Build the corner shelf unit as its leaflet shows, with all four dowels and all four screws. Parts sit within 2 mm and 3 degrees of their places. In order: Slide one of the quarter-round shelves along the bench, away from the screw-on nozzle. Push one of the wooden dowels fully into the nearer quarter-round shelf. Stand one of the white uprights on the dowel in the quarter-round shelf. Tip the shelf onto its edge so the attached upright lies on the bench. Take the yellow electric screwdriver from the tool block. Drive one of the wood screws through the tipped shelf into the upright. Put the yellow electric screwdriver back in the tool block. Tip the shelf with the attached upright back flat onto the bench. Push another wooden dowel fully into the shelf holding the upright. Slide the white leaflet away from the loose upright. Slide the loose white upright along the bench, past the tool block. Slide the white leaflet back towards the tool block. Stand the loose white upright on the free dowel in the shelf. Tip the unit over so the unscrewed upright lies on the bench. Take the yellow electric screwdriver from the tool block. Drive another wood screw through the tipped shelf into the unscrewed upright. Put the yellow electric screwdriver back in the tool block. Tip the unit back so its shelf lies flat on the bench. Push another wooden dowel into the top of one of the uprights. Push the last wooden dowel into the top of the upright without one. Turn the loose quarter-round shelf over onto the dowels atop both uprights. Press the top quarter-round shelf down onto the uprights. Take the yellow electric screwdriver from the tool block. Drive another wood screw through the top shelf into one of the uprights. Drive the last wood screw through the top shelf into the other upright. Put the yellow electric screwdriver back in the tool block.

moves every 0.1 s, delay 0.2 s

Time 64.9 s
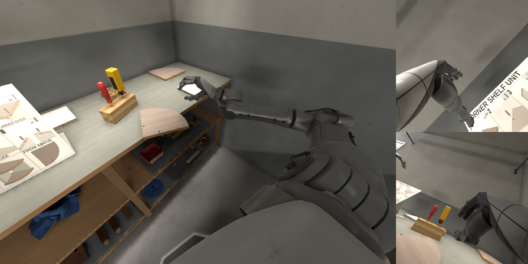C546 R485582398411541517462410519041t514523634i525580636m507580635r489582631e611572337 L315531286435565540539573444104t509510633i525388635m507387635r489387631e364597225 E467545

R511503498503486513500t500499500
R510505497504486513500
R508508497504486514500
R507512497503486514500
R505520498503486513500
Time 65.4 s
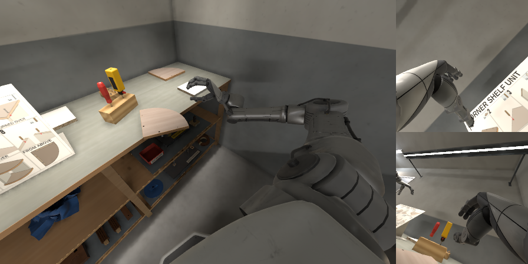C546 R492583397402520499480402507044t514521634i525581635m507581635r489582631e606572341 L315531286436565540539573444104t509510633i525388635m507387635r489387631e364597225 E467545

R502528497503487512500
R496539496502490508500
R491547495501494505500
R489549495
R489547495
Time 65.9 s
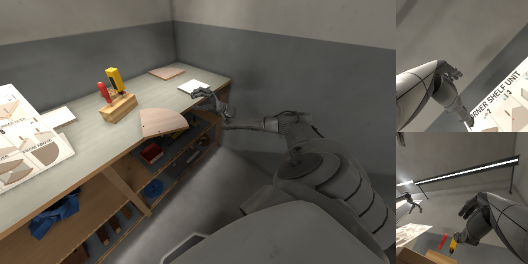C546 R494598396402501479499400500044t514521634i525581635m507581635r489582631e591589346 L315531286436565540539573444104t509510633i525388635m507387635r489387631e364597225 E467545

R491537496e474520500
R493526497
R497512498
R499503498
hold
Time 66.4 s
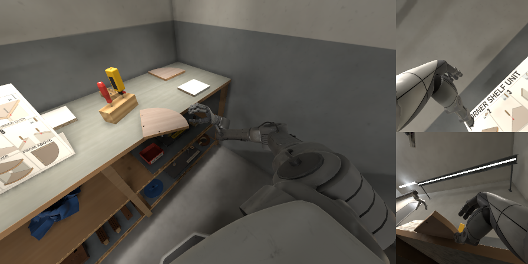C546 R490617395402499478500400501044t514521634i525581635m507581635r489582631e577602345 L315531286436565540539573444104t509510633i525388635m507387635r489387631e364597225 E467545

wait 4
R500498499
hold
hold
hold
R493499498
R485499497501500500500
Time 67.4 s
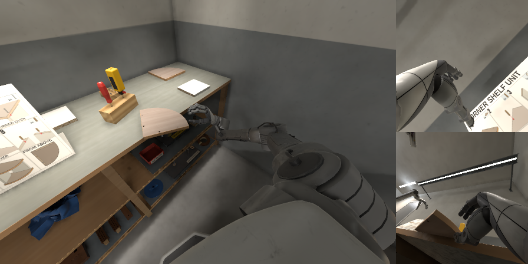C546 R489618395402500478500400501044t514521634i525581635m507581635r489582631e577602345 L315531286436565540539573444104t509510633i525388635m507387635r489387631e364597225 E467545

R478499495
R474499494
R473499494
R475499494
R480498494
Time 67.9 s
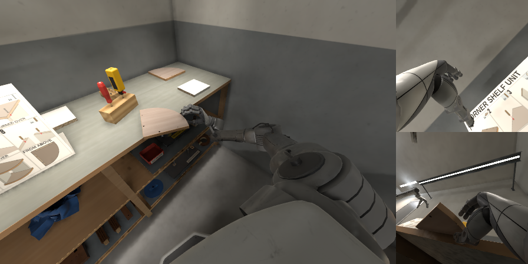C546 R479618393402500478500400500044t514521634i525581635m507581635r489582631e573604346 L315531286436565540539573444104t509510633i525388635m507387635r489387631e364597225 E467545

R484499495
R491499497
hold
hold
hold
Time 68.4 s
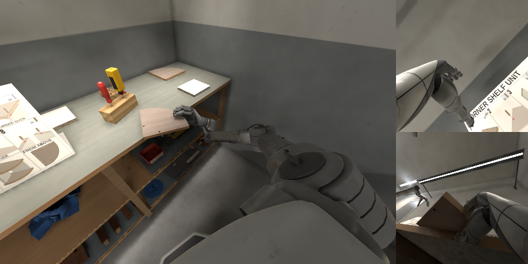C546 R470618391402500478500400500044t514521634i525581635m507581635r489582631e568606346 L315531286436565540539573444104t509510633i525388635m507387635r489387631e364597225 E467545

hold
Rt500502500i500499500m500499500r500498500
Rt501505500i500496500m500495500r500495500
Rt501505500
Rt501505500i500496500m500495500r500495500
Rt501504500i500496500m500495500r500495500
Rt501504500i500496500r500495500
Rt501504500i500496500m500495500r500495500
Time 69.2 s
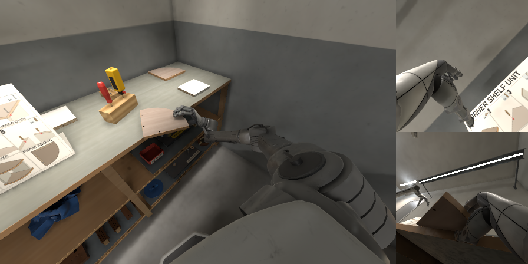C546 R471618391402500478500400500034t515526634i525576635m507576635r489576631e568606346 L315531286436565540539573444104t509510633i525388635m507387635r489387631e364597225 E467545

Rt501504500i500496500m500495500r500495500
Rt501504500i500496500m500495500r500495500
Rt501504500i500496500m500495500r500495500
Rt501504500i500496500m500495500r500495500
Rt501504500i500496500m499500500r500495500
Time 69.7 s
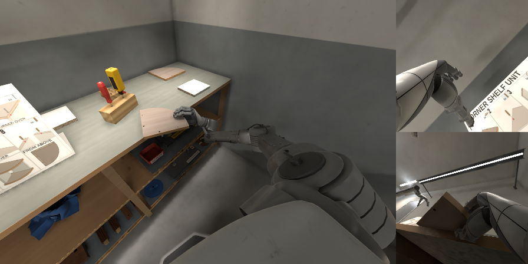C546 R471618391402500478500400500021t515532634i525570635m507568635r489568631e568606346 L315531286436565540539573444104t509510633i525388635m507387635r489387631e364597225 E467545

Rt501504500i500495500m500501500r500501500
Rt500499500i500495500r500501499
Rt501507498i500497499m500497499r500497499
Rt502522492i498489495m500492497r500496499
Rt504535484i497481491m500488495r500495498
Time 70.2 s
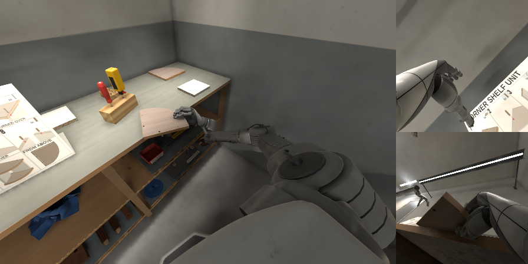C546 R471617391402500478500400500015t516535634i525566636m506567635r489566631e568606346 L315531286436565540539573444104t509510633i525388635m507387635r489387631e364597225 E467545

Rt505538482i497478491m500488495r500494498
Rt504537482
Rt504536482i497479491
Rt504536482
Rt504536482r500494498
Rt504536482
Rt504536482
R502498498500502500500t504536482
R503498497500504500500t504536482
R505498497500506500500t504536482
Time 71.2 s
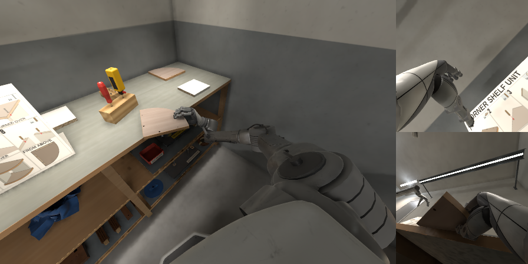C546 R471618391402500479500400499012t516538634i524565635m507566635r489566631e568606346 L315531286436565540539573444104t509510633i525388635m507387635r489387631e364597225 E467545

R505497497500508500500t504536482
R505498496499509500500t504536482
R505498495499509500500t504536482r500494498
R506498495500509500500t504536482
R506497495500510500500t504536482e516503490
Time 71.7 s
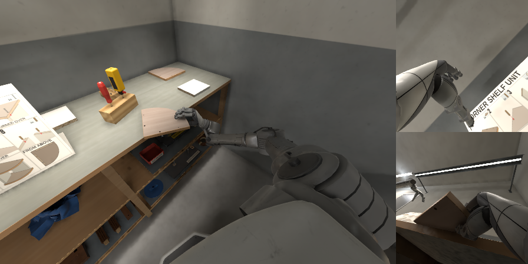C546 R472617390400500491500400500012t516537634i524565635m507566635r489566631e575607342 L315531286436565540539573444104t509510633i525388635m507387635r489387631e364597225 E467545

R505498494500511501500t504536482e516505488
R505498494500512501500t503537482m499489495r500493498
R504498495500513500500t503537482i498480492
R504498494500513500500t503537482
R504498494499514501500t503537482r501493497
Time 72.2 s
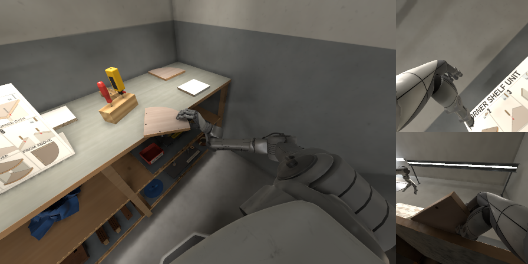C546 R475617388401500511500400499012t516537634i524565635m507565635r488565632e585609336 L315530286436565540539573444104t509510633i525388635m507387635r489387631e364597225 E467545

R503498494499514501500t503537482r501492497
R502498494500514500500t503537482
R502498493500515500500t503537482r500493497
R502498494500515501500t503537482
R501499494500515501500t503537482
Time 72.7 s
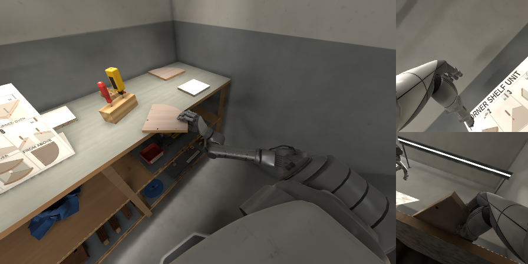C546 R476617387406500535499400499012t516537634i523564635m507565635r489565632e591617325 L315530286436565540539573444104t509510633i525388635m507387635r489387631e364597225 E467545

R500499494499515501500t503537482e493524470
R500499495499515501500t503537482
R499498495500515500500t503537482i499481492
R499499496500516500500t503537482
R498499496500516501500t503537482
